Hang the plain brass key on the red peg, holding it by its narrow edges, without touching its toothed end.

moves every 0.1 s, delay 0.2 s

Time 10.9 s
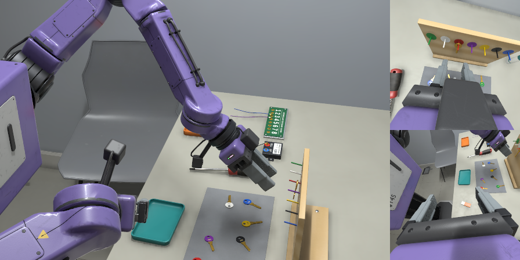C531 R465636427499556583600507496094e399613330 L539671492571569485479500402036e457578544

L476496504
hold
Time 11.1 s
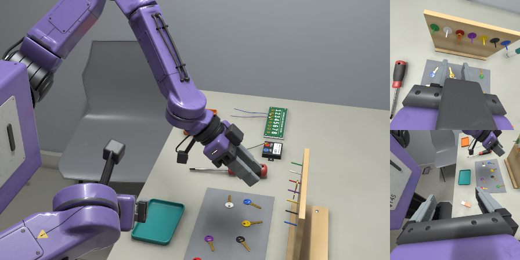C531 R465636427499556583600506496094e399612330 L530669494571569485479500402036e451575550

hold
hold
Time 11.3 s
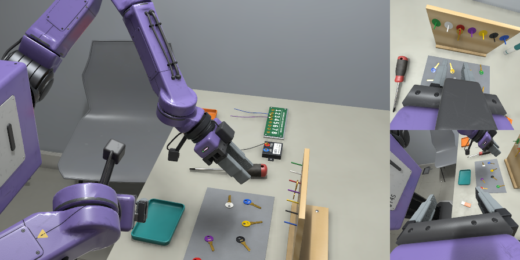C531 R465636427499556583600506496094e399612330 L528669495571569485479500402036e450575551

hold
hold
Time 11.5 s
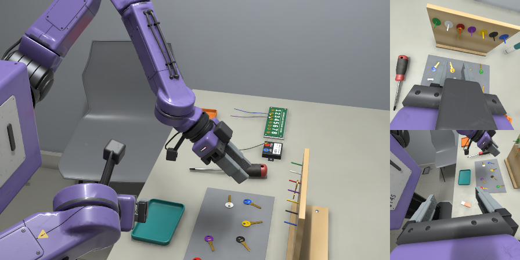C531 R465636426499556583600507496094e399612330 L527669495571569485479500402036e449574552

hold
hold
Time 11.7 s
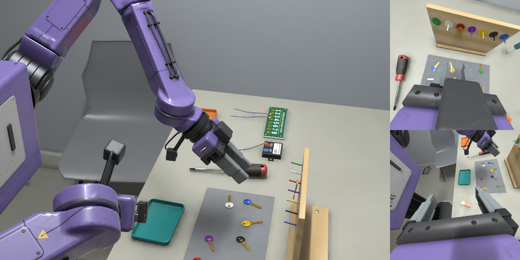C531 R465636426499556583600507496094e399612330 L527669495571569485479500402036e449574552

hold
hold
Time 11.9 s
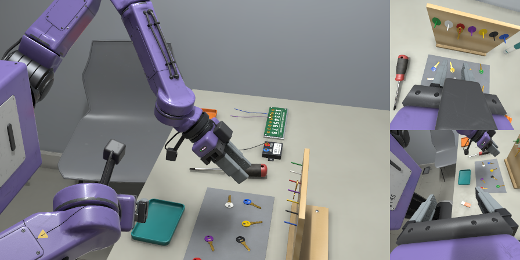C531 R465636427499556583600506496094e399612330 L527669495571569485479500402036e449574552

hold
hold
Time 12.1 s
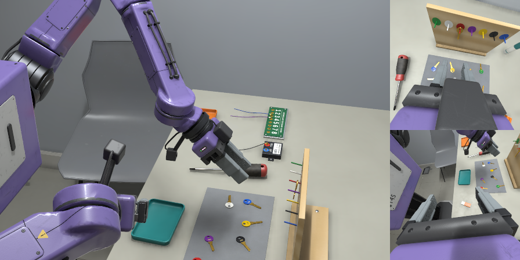C531 R465636426499556583600506496094e399612330 L527669495571569485479500402036e449574552

done
